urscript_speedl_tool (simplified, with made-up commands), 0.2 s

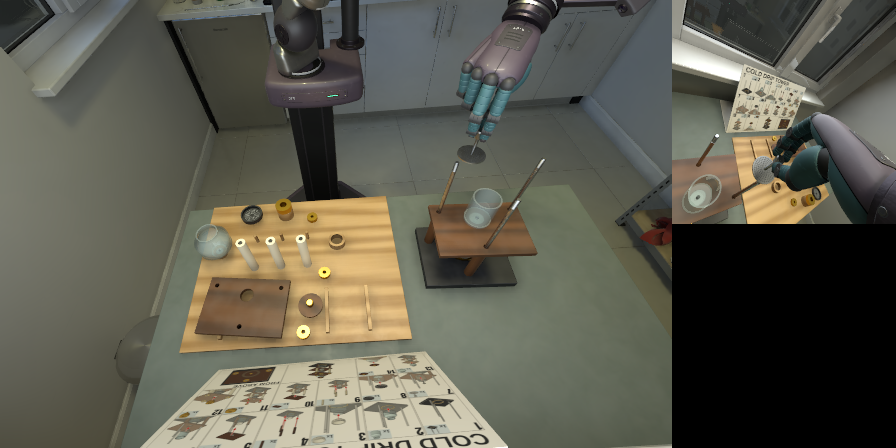R 209 306 387, -13 98 -16, -59 -21 -78, 6, tips 16 35 124, 24 56 125, 6 55 125, -10 43 56, -22 42 51. Base. Camera 662, -4 82 58, 100 5 0

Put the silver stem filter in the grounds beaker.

speedl(in_tool([0.108, -0.071, 0.060, 0.00, 0.00, 0.00]), a=5)
rq_move(255)
set_thumb([0.000, 0.000, 0.000])
set_index([0.000, 0.000, 0.000])
set_middle([0.000, 0.000, 0.000])
set_ring([0.000, 0.000, 0.000])
set_little([0.000, 0.000, 0.000])
set_base([0.000, 0.000, 0.00])
